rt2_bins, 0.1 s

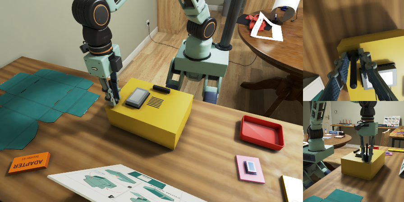R 538 -226 130, 0 0 -100, -100 4 0, 24. Base. Camera 905 56 545, -66 -25 -71, -32 95 -4

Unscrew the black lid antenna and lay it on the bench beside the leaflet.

0 128 128 128 128 128 174 255 128 128 128
